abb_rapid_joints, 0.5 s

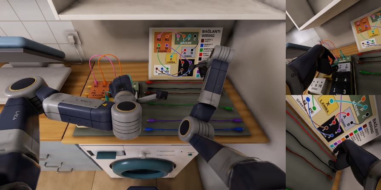R joints -4 55 26 70 -20 -81 -33, 657 -334 988, 0 -30 -96, 100 7 -2, 11, tips 15 28 124, 15 65 125, 7 43 74, -10 40 66, -21 39 59. L joints 18 82 -89 123 17 -116 111, 469 52 1084, 52 -5 -85, -80 -37 -47, 12, tips 15 -28 125, 15 -66 126, 6 -43 74, -10 -40 66, -22 -39 59. Torso joints 595. Base. Head 0 48. Camera 113 -1 1454, 67 0 -75, 0 -100 0
T_ROB_R: MoveAbsJ [-3.9,55.3,25.8,69.6,-20.2,-80.7,-33.5], vmax, fine, tool0;
T_ROB_R: g_MoveTo 11.0;
T_ROB_R: Set_thumb [15.0,28.3,124.0];
T_ROB_R: Set_index [15.4,65.4,125.5];
T_ROB_R: Set_middle [6.6,43.2,73.8];
T_ROB_R: Set_ring [-9.8,40.4,66.1];
T_ROB_R: Set_little [-21.5,39.0,59.5];
T_ROB_L: MoveAbsJ [17.7,82.4,-88.9,122.9,17.5,-116.0,110.6], vmax, fine, tool0;
T_ROB_L: g_MoveTo 11.6;
T_ROB_L: Set_thumb [14.9,-28.0,124.7];
T_ROB_L: Set_index [15.1,-65.8,125.6];
T_ROB_L: Set_middle [6.5,-43.3,73.7];
T_ROB_L: Set_ring [-9.8,-40.0,66.1];
T_ROB_L: Set_little [-21.6,-39.3,59.3];
Set_torso [595.1];
Set_base [0.0,0.0,0.0];
Set_head [0.0,48.1];

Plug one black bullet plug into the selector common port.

T_ROB_R: MoveAbsJ [2.4,50.2,24.0,68.0,-26.1,-67.5,-37.7], vmax, fine, tool0;
T_ROB_R: g_MoveTo 10.9;
T_ROB_R: Set_thumb [15.2,28.2,124.0];
T_ROB_R: Set_index [15.2,66.0,125.3];
T_ROB_R: Set_middle [6.1,43.3,73.8];
T_ROB_R: Set_ring [-9.8,40.4,65.9];
T_ROB_R: Set_little [-21.3,38.9,59.5];
T_ROB_L: MoveAbsJ [18.1,82.3,-89.2,122.9,17.5,-115.5,110.4], vmax, fine, tool0;
T_ROB_L: g_MoveTo 11.8;
T_ROB_L: Set_thumb [15.0,-27.4,124.7];
T_ROB_L: Set_index [15.0,-66.1,125.6];
T_ROB_L: Set_middle [6.5,-43.5,73.1];
T_ROB_L: Set_ring [-9.9,-40.0,65.9];
T_ROB_L: Set_little [-21.4,-39.3,59.0];
Set_base [-0.1,0.0,0.0];
